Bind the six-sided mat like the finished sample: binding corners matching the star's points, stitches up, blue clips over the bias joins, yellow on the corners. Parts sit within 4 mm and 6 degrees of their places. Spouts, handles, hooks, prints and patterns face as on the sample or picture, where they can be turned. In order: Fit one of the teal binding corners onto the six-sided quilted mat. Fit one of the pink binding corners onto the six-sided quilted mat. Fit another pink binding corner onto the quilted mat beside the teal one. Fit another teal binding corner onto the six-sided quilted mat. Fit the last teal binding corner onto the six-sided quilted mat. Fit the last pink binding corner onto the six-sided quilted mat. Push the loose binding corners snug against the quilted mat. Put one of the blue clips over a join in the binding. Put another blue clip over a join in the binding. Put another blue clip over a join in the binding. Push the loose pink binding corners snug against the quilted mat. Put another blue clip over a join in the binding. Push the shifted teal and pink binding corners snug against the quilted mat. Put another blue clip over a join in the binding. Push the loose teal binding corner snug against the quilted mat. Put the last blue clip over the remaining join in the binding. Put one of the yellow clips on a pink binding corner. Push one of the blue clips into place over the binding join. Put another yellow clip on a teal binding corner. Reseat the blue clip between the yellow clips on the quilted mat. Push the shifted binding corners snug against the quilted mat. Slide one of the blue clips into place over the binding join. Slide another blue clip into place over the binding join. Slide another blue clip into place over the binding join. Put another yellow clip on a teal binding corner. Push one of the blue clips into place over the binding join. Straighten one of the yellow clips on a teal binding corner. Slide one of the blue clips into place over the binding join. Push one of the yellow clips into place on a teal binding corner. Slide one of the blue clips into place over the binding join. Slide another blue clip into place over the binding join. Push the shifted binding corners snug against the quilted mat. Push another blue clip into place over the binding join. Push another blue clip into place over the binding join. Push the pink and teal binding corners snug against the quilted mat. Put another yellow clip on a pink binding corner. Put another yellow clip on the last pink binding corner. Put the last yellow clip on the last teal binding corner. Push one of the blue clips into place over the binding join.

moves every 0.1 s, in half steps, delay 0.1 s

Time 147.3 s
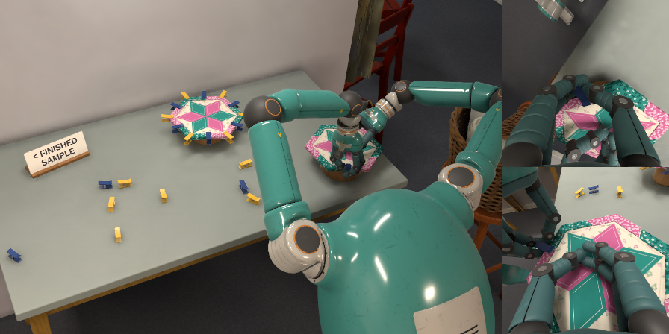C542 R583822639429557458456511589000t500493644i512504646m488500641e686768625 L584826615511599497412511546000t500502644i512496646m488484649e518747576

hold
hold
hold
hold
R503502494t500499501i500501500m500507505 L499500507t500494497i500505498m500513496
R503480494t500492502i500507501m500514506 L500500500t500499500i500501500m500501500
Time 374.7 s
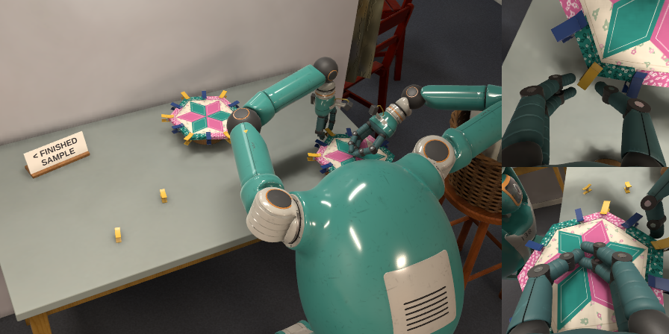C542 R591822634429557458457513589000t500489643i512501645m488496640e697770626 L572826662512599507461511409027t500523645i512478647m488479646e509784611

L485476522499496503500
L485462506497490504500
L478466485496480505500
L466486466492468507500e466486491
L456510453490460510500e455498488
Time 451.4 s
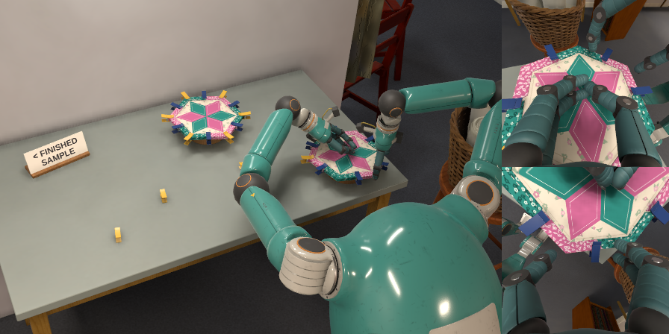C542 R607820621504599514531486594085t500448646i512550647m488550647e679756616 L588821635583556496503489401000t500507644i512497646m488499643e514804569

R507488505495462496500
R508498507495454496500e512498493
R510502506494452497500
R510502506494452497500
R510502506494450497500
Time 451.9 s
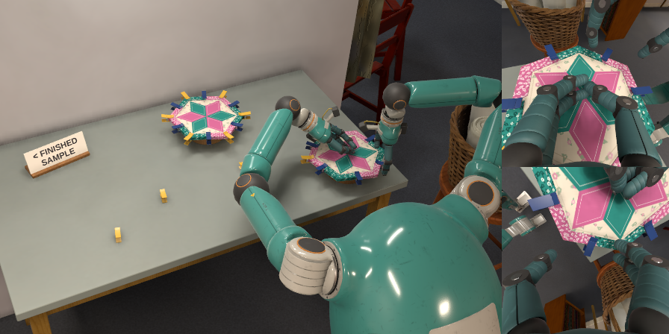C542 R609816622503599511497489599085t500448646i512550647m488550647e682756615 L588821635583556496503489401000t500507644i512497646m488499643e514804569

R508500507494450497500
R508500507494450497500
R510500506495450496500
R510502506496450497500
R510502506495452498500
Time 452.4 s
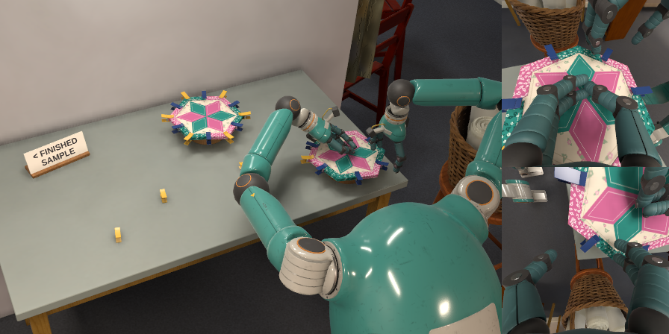C542 R612816623502600507449495586085t500448646i512550647m488550647e686758614 L588821635583556496503489401000t500507644i512497646m488499643e514804569

R510502506495452498500
R510502506495450498500e511500494
R508500507496450500500e510498493
R508500507496450500500
R508502507496450500500
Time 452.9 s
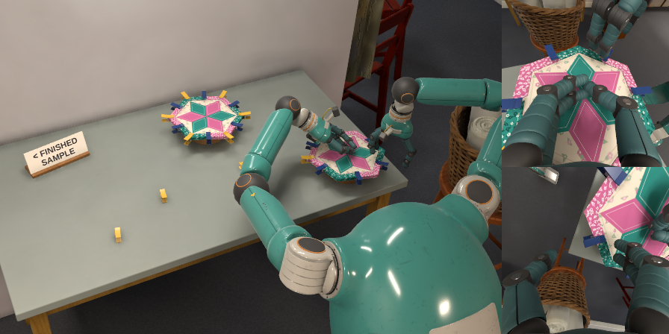C542 R614816624501600504419498558085t500448646i512550647m488550647e688759613 L588822635583556496503489401000t500507644i512497646m488499643e514804569

R507500508496450500500
R500502509496450500500
R496502509496450500500
R494502510496450502500
R495502512496450502500
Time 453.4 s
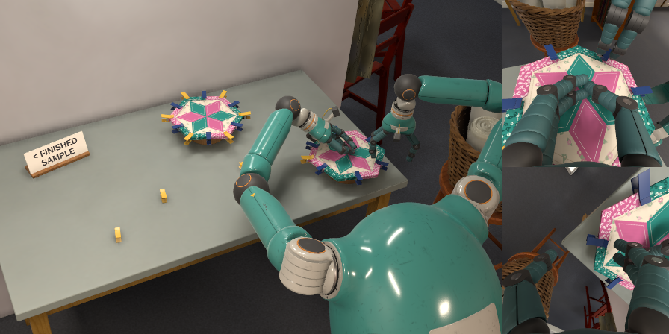C542 R615816626500600500401500515085t500448646i512550647m488550647e689761612 L588822635583556496503489401000t500507644i512497646m488499643e514804569

R493500513496450502500
R493500513496452502500e493498504
R495502512496452502500e495498503
R494502510497450504500e495500503
R492502511496450505500
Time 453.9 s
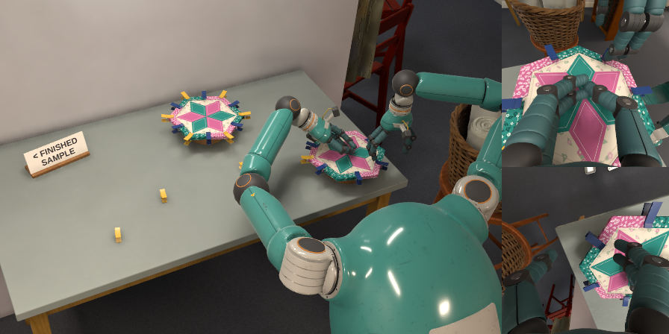C542 R614816628499600496406498466085t500448646i512550647m488550647e688761614 L588822635583556496503489401000t500507644i512497646m488499643e514804569

R493500513496450505500
R493500513497450504500
R495502512498450505500
R495502512498450505500
R495500512498450505500
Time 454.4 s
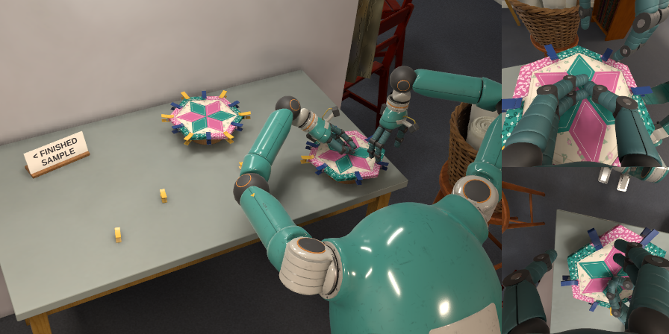C542 R612816631497600493428493431085t500448646i512550647m488550647e686763615 L588822635583556496503489401000t500507644i512497646m488499643e514804569

R492502511498450505500
R494502510498456505500e495500503
R496504509497462504500e495498503
R497510506497474504500
R497522504
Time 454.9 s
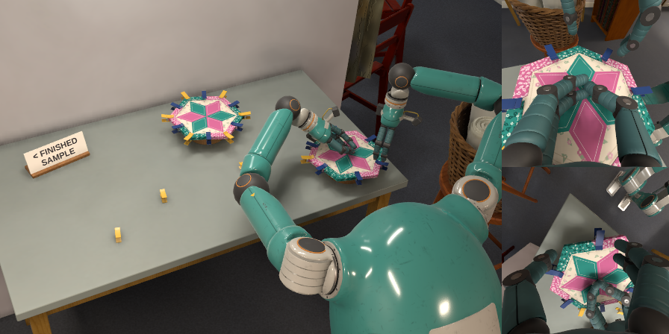C542 R611816633496599490463489408085t500448646i512550647m488551647e685763616 L588821635583556496503489401000t500507644i512497646m488499643e514804569

R499522503500498500500
hold
hold
hold
R501508502
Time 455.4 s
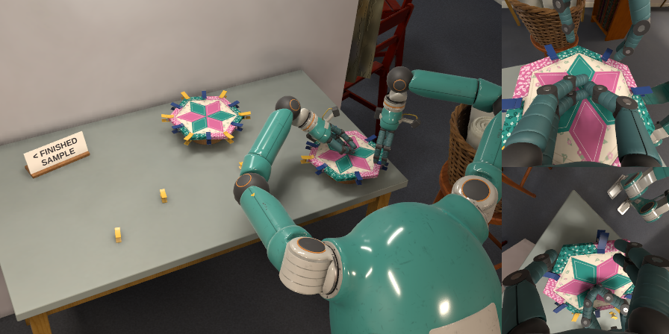C542 R611820633496599489468489406085t500448646i512550647m488551647e685764617 L588822635583556496503489401000t500507644i512497646m488499643e514804569

R501516502
R501518502
R502516504
R502510504
hold
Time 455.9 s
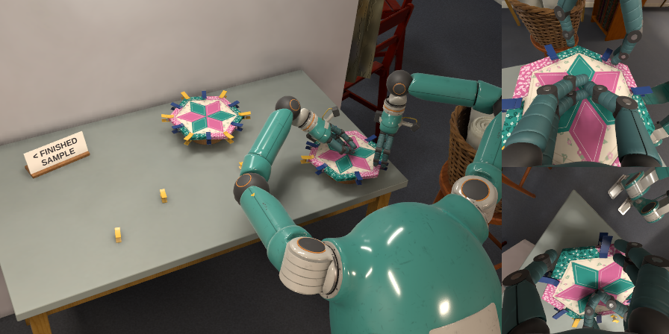C542 R611823633496599489468489406085t500448646i512550647m488550647e685766617 L588822635583556496503489401000t500507644i512497646m488499643e514804569

R498502501
hold
Rt500504500i500496500m500496500
Rt500505500m500495500
R499502503i500496500m500495500
Rt500503500i500495500m500495500
Rm500496500
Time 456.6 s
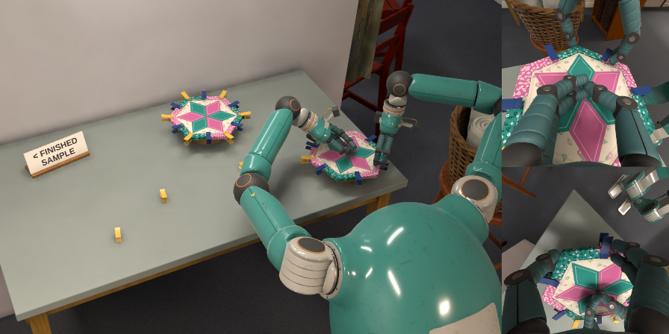C542 R611823633496599489468489406076t500453646i512546647m488546647e685766617 L588822635583556496503489401000t500507644i512497646m488499643e514804569

Rt500502500i500500499
Rt500503500i500501500
Rt500499500i500499500
Rt500503500i500495500m500496500
Rt500508500i500491500m500493500
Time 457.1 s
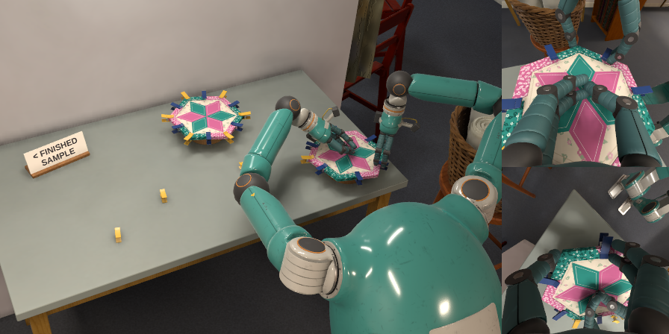C542 R611823633496599489468489406074t500453646i512546647m488543647e685766617 L588822635583556496503489401000t500507644i512497646m488499643e514804569

Rt500512499i500489499m500490499
Rm500492499
Rt500501500i500499500m500502500
Rm500503500
Rm500503500
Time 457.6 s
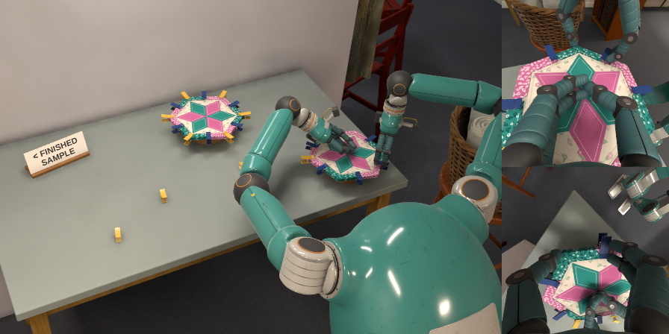C542 R611823633496599489468489406072t500455646i512544646m488543646e685766617 L588822635583556496503489401000t500507644i512497646m488499643e514804569

Rm500502500
R499502503m500501500
hold
Rt500502499i500498500m500499500
R499502503t500503499i500497500
hold
Rt500503500
Ri500496500
hold
hold
Ri500495500
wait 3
Ri500495500
Ri500494500
Rt500503501
hold
Rt500504501
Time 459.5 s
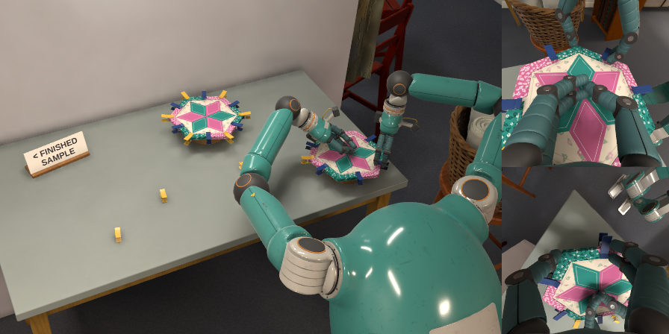C542 R611823634496599489468489406071t500455646i512544647m488543646e685766617 L588822635583556496503489401000t500507644i512497646m488499643e514804569

Rt500503500i500497500m500498500
Rt500507499i500495500m500495500
Rt500511499i500491500m500492500
Rt500513498i500489499m500490499
Rm500491499
Rt500501500i500498500m500499500
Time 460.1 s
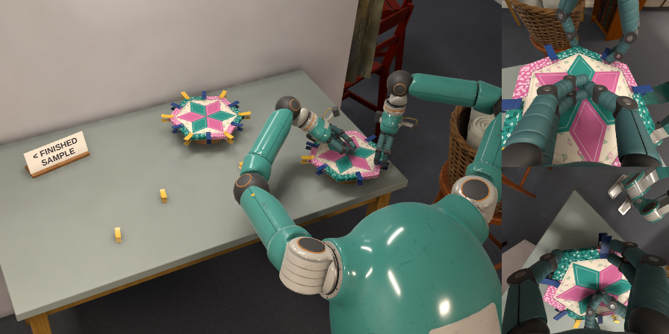C542 R612823634496599489468489406067t500458646i512543647m488541646e685766617 L588822635583556496503489401000t500507644i512497646m488499643e514804569

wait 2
Ri500498500m500499500
hold
Ri500497500
R495504503m500498500
R493506504t500503499
hold
Ri500496500
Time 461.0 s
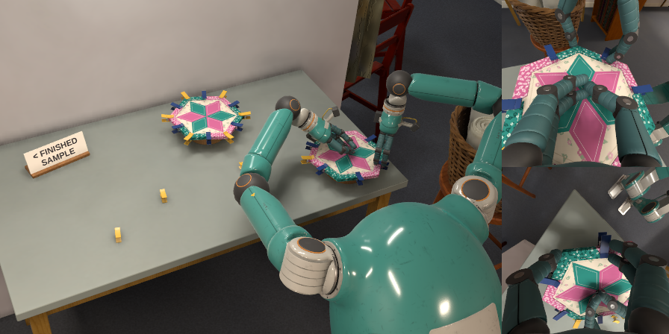C542 R611823634496599489468488406069t500456646i512542647m488542647e685766617 L588822635583556496503489401000t500507644i512497646m488499643e514804569

Rt500504500
Rt500505500m500497500
hold
Ri500495500
Rt500506500m500496500
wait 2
Rt500506501
Ri500494501m500495501
Rt500507500i500494500
Rt500504500i500496500m500497500
Rt500507499i500495499m500495499
Rt500510499i500492499m500492499
Rt500513498i500491499m500491499
hold
R495506503t500510499i500492500m500492500
Rt500505500i500495500m500496500
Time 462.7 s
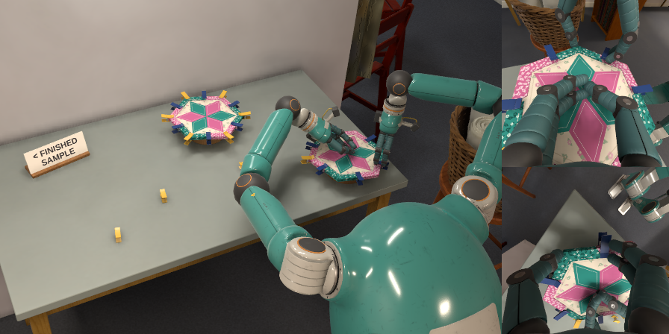C542 R611823634496599489468489406067t500458645i512542646m488542646e685766617 L588822635583556496503489401000t500507644i512497646m488499643e514804569

hold
Ri500495500
hold
Lt500499500m500495503
hold
hold
Lt500499499
Lm500496503
hold
hold
hold
hold
hold
hold
hold
hold
hold
hold
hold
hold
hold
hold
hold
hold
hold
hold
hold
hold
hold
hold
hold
Lt500498500
hold
hold
hold
hold
hold
hold
Lm500497503
hold
hold
hold
hold
hold
hold
hold
hold
hold
Lm500496503
hold
Lt500499499
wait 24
Lt500498500
hold
hold
Lm500497503
hold
hold
hold
hold
hold
hold
hold
hold
hold
hold
hold
hold
hold
hold
hold
Rt500504500i500497500m500497500
Rt500501500i500499500m500499500
Rt500499500i500501500m500501500 Lt500499499
Rt500498500i500502500m500502500
Rt500497500i500503500m500503500
Rt500496500i500505500m500505500 Lm500496503
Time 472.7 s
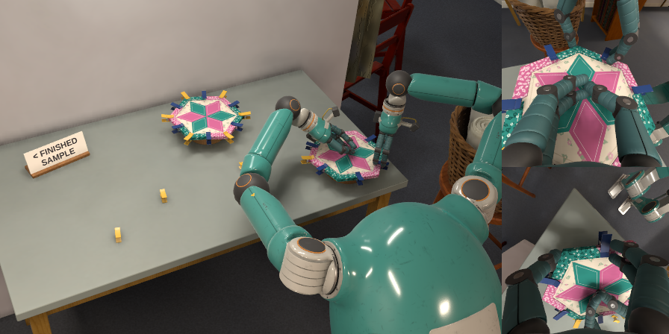C542 R611823634496599489468488406073t500454646i512544646m488544646e685766617 L588822635583556496503489401000t500507644i512497646m488499643e514804569

Rt500494500i500507500m500507500
Ri500505500m500507500
Rt500498500i500502500m500506500
Rm500504500
Rm500500501
Rm500498500
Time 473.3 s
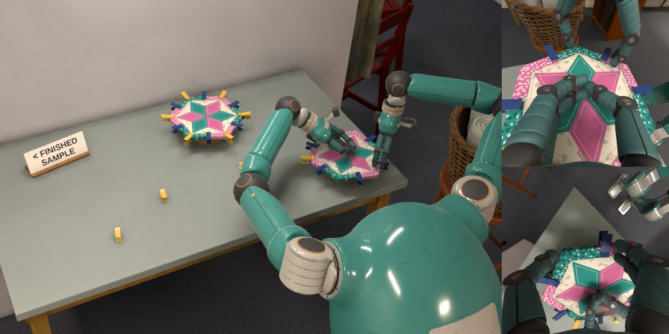C542 R611824634496599489468489406085t500449646i512550646m488553647e685766617 L588822635583556496503489401000t500507644i512497646m488499643e514804569

R499498503
R499486503
R499474503
R498470501
R499472503
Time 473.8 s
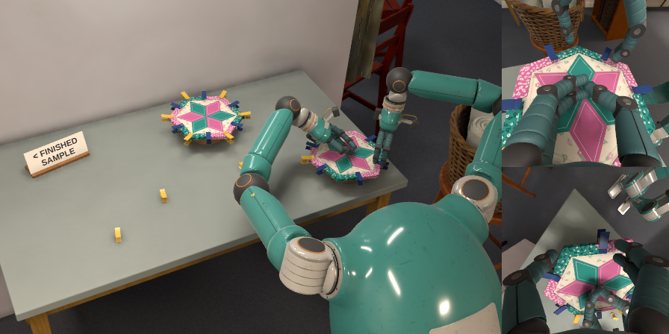C542 R611820634496599489468489406084t500449646i512550646m488550646e685765617 L588822635583556496503489401000t500507644i512497646m488499643e514804569

R499484503
hold
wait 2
Ri500499500m500499500 L496526497
R500500500500506500500t500508500i500490500m500490500 L496504497t500506502i500494502m500489506
R502500499500514500500t500511500i500488500m500488500 L498480496t500529505i500470505m500470508
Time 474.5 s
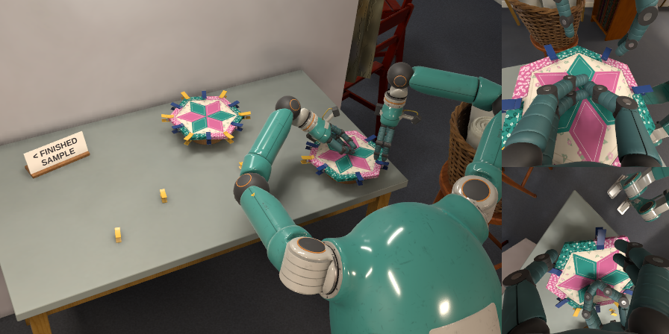C542 R611817634496599489467489406081t500450646i512548646m488549646e684764617 L588821635582557495503488401000t500507645i512496646m488498644e514804569

R505500497500528500500i500488500m500488500 L499474498t500554503i500453504m500442505
R510500493501538497500t500507500i500488500m500488500 L502478499t500554500i500450501m500449502
R511500492501546497500t500504500i500488500m500488500e517488486 L502484499t500538496i500465498m500463498
R510500493499548498500t500510500i500488500m500488500e517490486 L500484500i500476496m500479496
R511500492499548498500t500512500i500488500m500488500 L500490500m500489497
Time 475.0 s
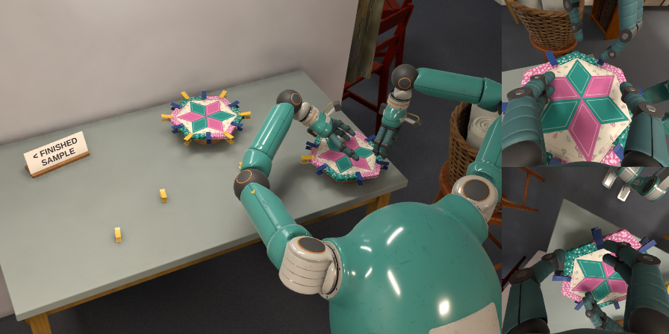C542 R613817633494599492440489421054t500461646i512532647m488532647e687763615 L588816635582557495503487401105t500565647i512444650m488441650e514801570

R511500492499548498500t500512500i500488500m500488500 L500496500t500502499i500493497m500494497
R510500493500548500500t500513500i500495500m500495500 Lm500498499
R510500493498548501500t500506500i500495500m500495500 Lt500499500i500499499m500500499
R511500492497548499500t500506500
R511500492497548499500t500503499i500497500m500497500 L500500500501502502500m500501500
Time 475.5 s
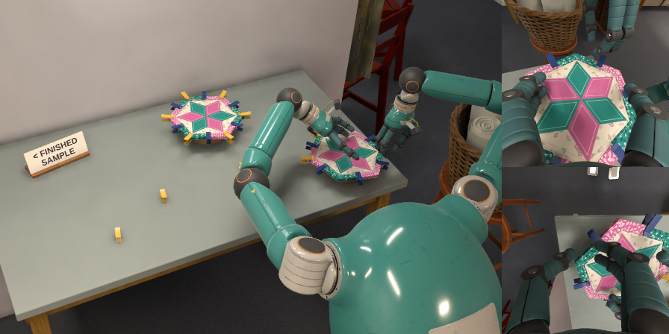C542 R616816630491599494409489459025t500478646i512520647m488520647e693763611 L588815635582557495503487401116t500567646i512435647m488434647e514801570

R511500492498548501500t500508497i500493498m500493498 L504498498502504504500
R511500492498548501500t500503499i500498499m500498499 L508496498505506504500
R511498492498548501500t500500501i500501500m500501500 L510496497505506504500
R510498493496548500500m500503501 L510498497503506505500
R510500493496548500500t500498501 L508498498504506507500
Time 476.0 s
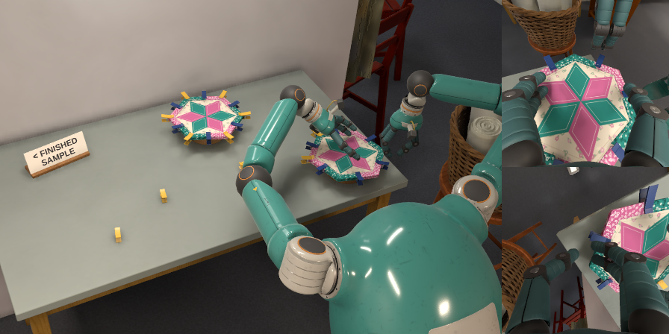C542 R619816628488599497401488503020t500481645i512517646m488518646e697763608 L590815634579561493498490400115t500567646i512434647m488434647e516798571

R511500492496548502500 L508498498506506506500
R510500490496548502500 L507500496505506504500
R510500490496548502500 L509502495505506504500
R510500493496548502500 L508502498503506505500
R510500493495548503500 L508500498503508505500
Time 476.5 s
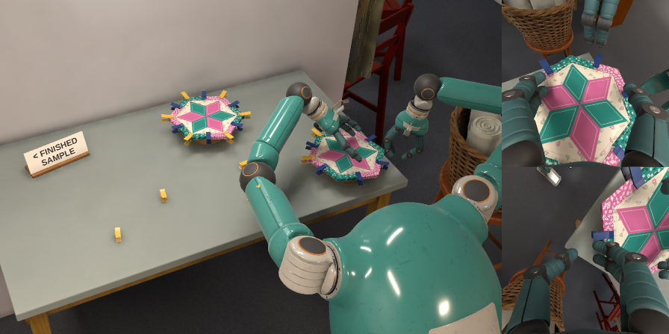C542 R621816626485599500412487546021t500480646i512518646m488518646e702764604 L592815633576565491493494400115t500567646i512434647m488434647e518796572

R508502493495548503500 L510498497506508506500
R504504495495548503500 L510500497506506506500
R502506495495550503500 L508500498503506505500
R500506496495548503500 L508500498503508505500
R500506496493548504500 L508500498505508504500
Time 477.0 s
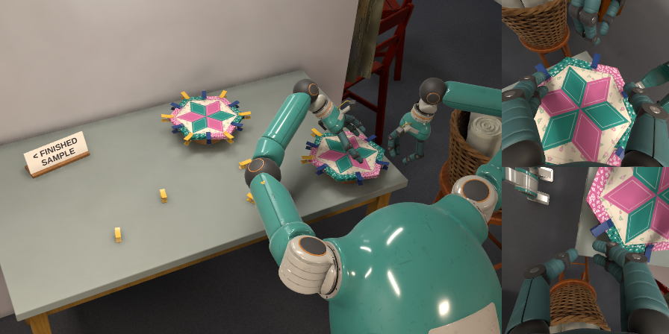C542 R622817624482598502441488580021t500480646i512518646m488518646e704764601 L594815633572569489486498401115t500567646i512434647m488434647e522794574

R502508495493548504500 L509500495505506504500
R502508495493548504500 L507500496503506505500
R500506496493548504500 L508500498503508505500
R500506496494548506500 L510500497503508505500
R500506496494546506500 L510500497503508505500
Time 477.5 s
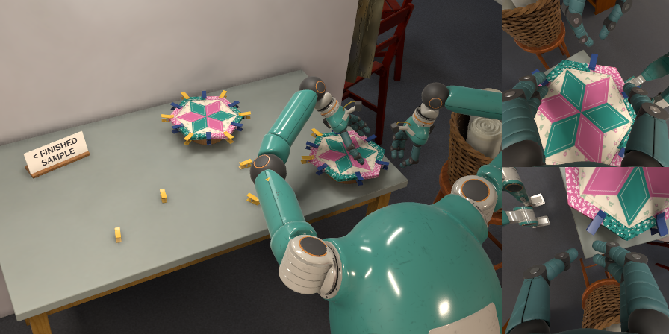C542 R622819623479598504482492598021t500480646i512518646m488518646e706765599 L596815632567573486480500402115t500567646i512434647m488434647e525792575

R502506495492546507500 L508500498503508505500
R502506495492548507500 L508500498505506504500
R500506496491548505500 L507500496505506504500
R500506496491548505500 L507500496503508505500
R500506496492546507500 L508500498503508505500
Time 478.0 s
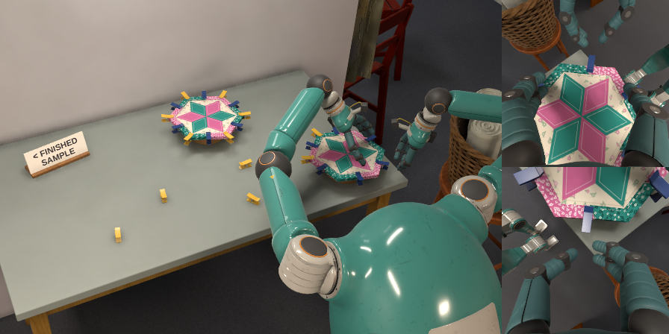C542 R622820622477597507527500596021t500480646i512518646m488518646e708765597 L598815631563576484473502404115t500567646i512434647m488434647e528789575

R502506495492546507500 L510500497502508504500
R502508495490548507500 L510500497502508504500
R500508496490548507500 L508500498503508505500
R500506496490546507500 L510502497503508505500
R500506496490544507500 L508502498502508504500
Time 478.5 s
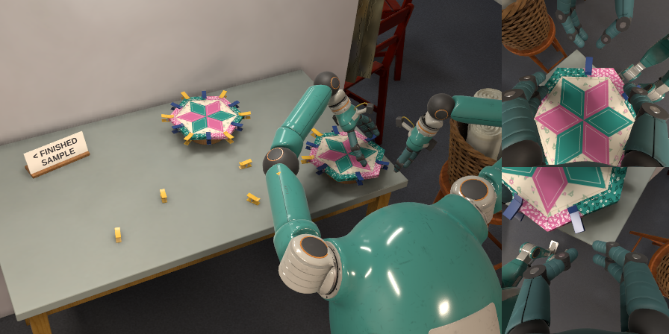C542 R622822621473596509564510576021t500480646i512518646m488518646e710765595 L600815630559579481466503406115t500567646i512434647m488434647e533787576

R498508496491538505500 L505508497
R495510498493528504500 L504516498501502502500
R488514502496516502500 L500520500
R484518504 L500514500e495502498
R488512504 L500508500
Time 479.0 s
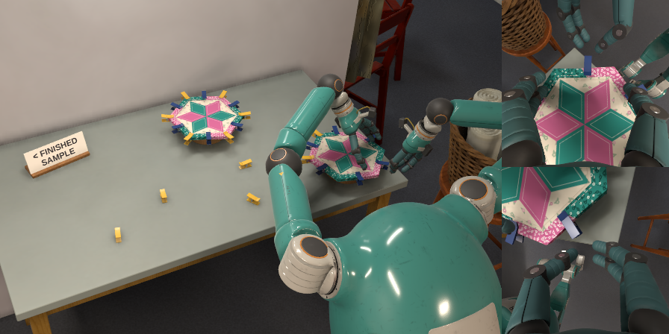C542 R620825621473596510579516560021t500480646i512518646m488518646e709766596 L601818629557580481463503407115t500567646i512434647m488434647e534788576

hold
R500500500
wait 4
R502498499
hold
R500498500
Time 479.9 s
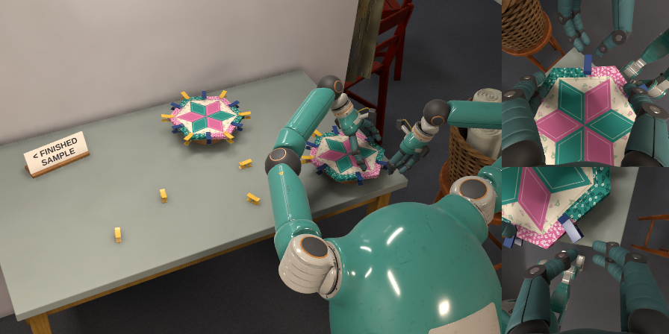C542 R620826621473596510579516560021t500480646i512518646m488518646e709766597 L601819629557580481464503407115t500567646i512434647m488434647e533788576

hold
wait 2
R495498503501500502500 L504506503
R488498507 L506512503
R482498510
R480498509500502500500 L501504502
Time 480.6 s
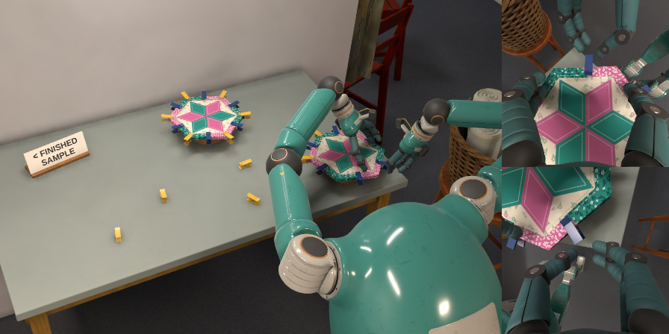C542 R618825622472595511578516560021t500480646i512518646m488518646e707766599 L602820630557580480463503407115t500567646i512434647m488434647e535789576

R481498506
R485500506
R491500505
hold
R500500500
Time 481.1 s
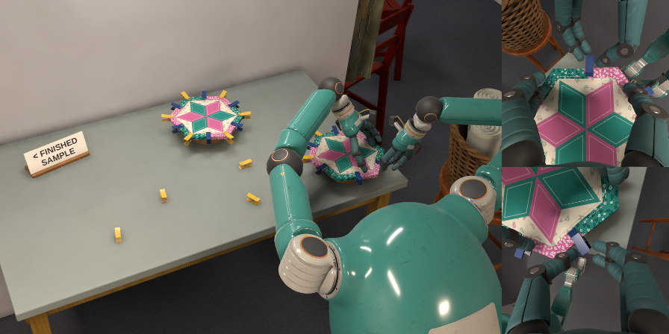C542 R614825623472595511579516559021t500480645i512518646m488518646e704766602 L602820630557580481463503407115t500567646i512434647m488434647e535789576

hold
Rt500504500i500497500m500496500
R500500500502500499500t500505500i500496500
R502500499502498499500t500505500m500495500
R499500498t500505500i500496500m500495500
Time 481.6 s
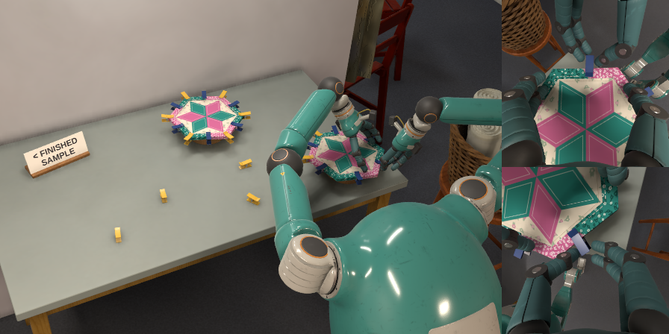C542 R614825623472595512579516560014t500484645i512515646m488515646e704766602 L602820630557580481464504407115t500567646i512434647m488434647e535789576

Rt500505500i500496500m500495500
R496502502t500505500i500496500m500495500
R496500502t500505500i500496500m500495500
Rt500505500i500495500m500495500
Rt500500499i500501500m500495500
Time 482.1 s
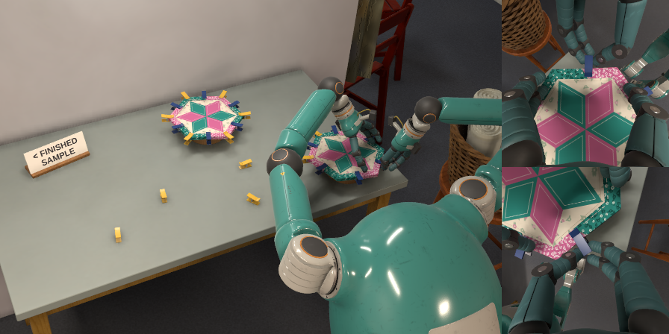C542 R614825623472595512579516560003t500490646i512512647m488508647e704766603 L602820630557580481464503407115t500567646i512434647m488434647e535789576

Rt500503499i500498499m500499500
Rt500507496i500493497m500496498
Rt500513495i500489496m500493496
Rt500513494i500487495m500492496
hold
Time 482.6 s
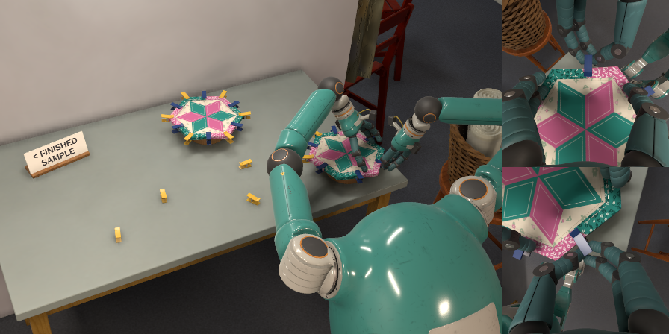C542 R614825623472595512579516560000t500494644i512512647m488503644e704766603 L602820630557580481464503407115t500567646i512434647m488434647e535789576

Rt500505498i500490496m500499499 L502502499
Rt500502499i500492497m500501500 L502518499
L502536499
L500532500
R499500503 Lt500499500
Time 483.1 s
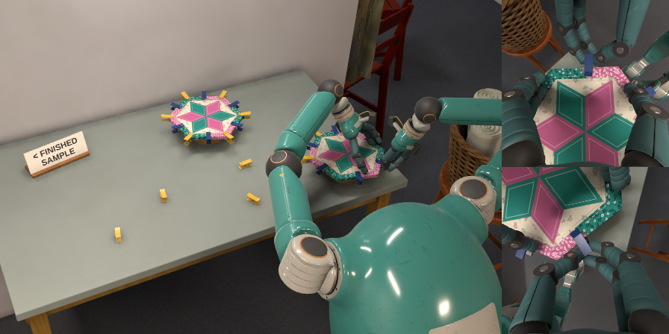C542 R614825623472595512579515560000t500493645i512513647m488504645e704766603 L602822630558579481464504407116t500567645i512434647m488433646e534790576

hold
Lt500499500
Lm500502501
hold
Lt500499501
R498498505500504500500 Lm500503501
R500498509500508500500 Lt500498501
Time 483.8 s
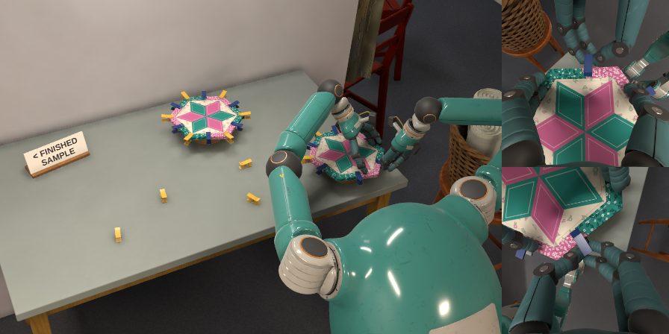C542 R614825623472595512578515560000t500493645i512512647m488504645e704766603 L602822630558579481463504407116t500567645i512434647m488433646e534790576

R499498512500510500500 Lt500498501
R500496513500510500500t500506497i500491496m500498499
Rt500508497i500490496m500497499 Lm500504501
Rt500510496 Lt500499501m500505502
Rt500511495i500489495m500496499
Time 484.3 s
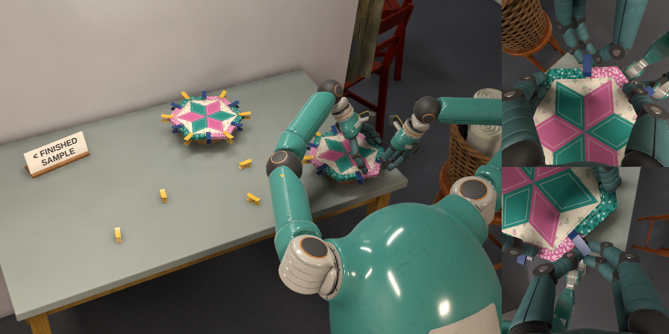C542 R614825624474596513582515555000t500491645i512511647m488502644e703766603 L602822630558579481464504407116t500566645i512434647m488432646e534790576

Rt500513494i500488494m500496498 Lm500506502
R500498509501502502500t500514493i500486494m500495498 Lm500506502
R499498512501508502500 Lm500507502
R499498512499514503500i500485493m500495497
R499498512 L500530500m500507503
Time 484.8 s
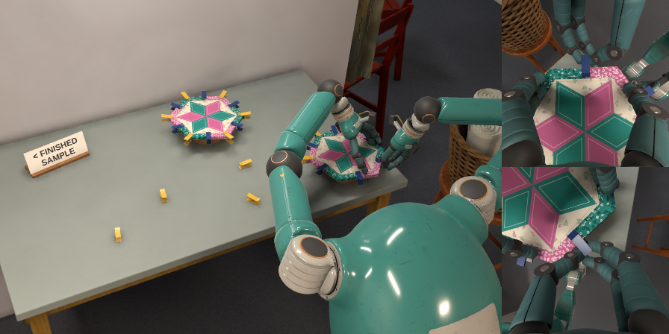C542 R614825625474595515584515552000t500493645i512511647m488501644e703766603 L602822630558579481464504407116t500566646i512434647m488433646e534790576

hold
Lt500500501m500508503
L500530500501502502500
R501496506500502500500 Lm500509502
hold
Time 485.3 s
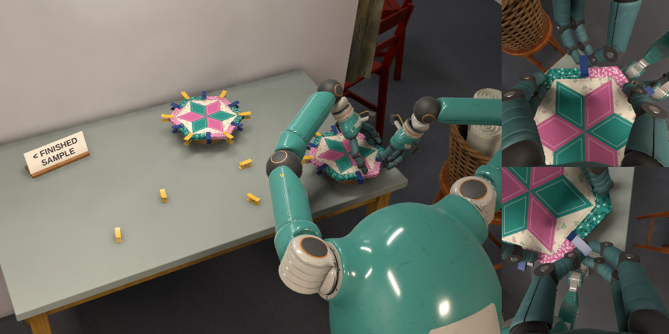C542 R614825625473595515585516549000t500493645i512511647m488501643e703766603 L602822630558579481464504407116t500566646i512434647m488433647e534790576

hold
Lm500509502
hold
hold
Lm500510502
